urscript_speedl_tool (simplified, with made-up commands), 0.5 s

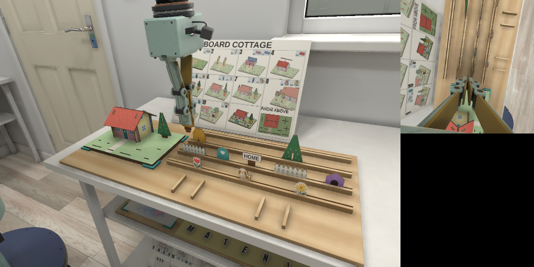R -53 263 590, 2 100 1, -46 2 -89, 2. Base. Camera 382, -3 47 88, 100 6 0

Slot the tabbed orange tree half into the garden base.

speedl(in_tool([-0.141, 0.069, 0.054, 0.00, 0.00, 0.00]), a=5)
rq_move(255)
set_base([0.000, 0.000, 0.000])
